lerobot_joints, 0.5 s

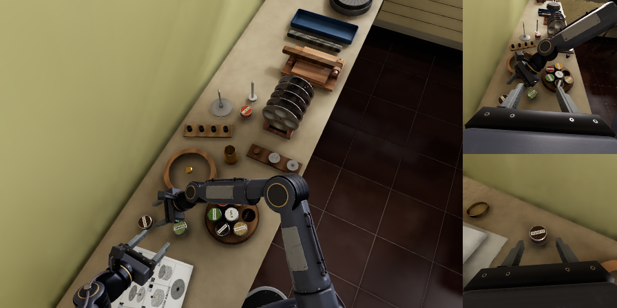R joints 9 68 29 78 9 20 97, 608 72 86, 25 75 -61, 95 -32 0, 66. L joints -28 14 -28 119 -118 -35 -108, 467 79 273, 43 -66 -61, -84 -55 0, 68. Torso joints 540. Base. Camera 205 -86 1138, 40 -16 -90, -49 -87 -6
{"right_j1.pos": 8.5, "right_j2.pos": 68.2, "right_j3.pos": 28.9, "right_j4.pos": 78.2, "right_j5.pos": 9.3, "right_j6.pos": 20.4, "right_j7.pos": 96.7, "right_grip.pos": 60, "left_j1.pos": -27.6, "left_j2.pos": 14.5, "left_j3.pos": -27.9, "left_j4.pos": 118.7, "left_j5.pos": -118.4, "left_j6.pos": -34.6, "left_j7.pos": -108.1, "left_grip.pos": 62, "t1.pos": 539.7, "forward.pos": 0.0, "left.pos": 0.0, "turn_left.pos": 0.0}

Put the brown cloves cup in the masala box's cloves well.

{"right_j1.pos": 5.1, "right_j2.pos": 71.6, "right_j3.pos": 27.8, "right_j4.pos": 73.8, "right_j5.pos": 9.2, "right_j6.pos": 21.3, "right_j7.pos": 97.4, "right_grip.pos": 60, "left_j1.pos": -23.3, "left_j2.pos": 7.0, "left_j3.pos": -33.6, "left_j4.pos": 110.7, "left_j5.pos": -128.6, "left_j6.pos": -48.4, "left_j7.pos": -100.6, "left_grip.pos": 62, "t1.pos": 539.2, "forward.pos": 0.0, "left.pos": 0.0, "turn_left.pos": 0.0}
